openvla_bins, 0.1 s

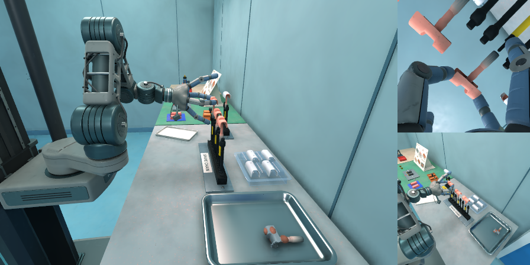R 50 -134 775, 99 9 14, -9 -41 91, 52, tips 0 -34 157, 97 0 156, 0 37 157, -97 0 156. Base. Camera 435, 0 -92 -40

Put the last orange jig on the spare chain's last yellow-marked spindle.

128 128 128 128 128 128 59 128 128 128 128 128 128 128 128 128 128 128 128 128 128 128
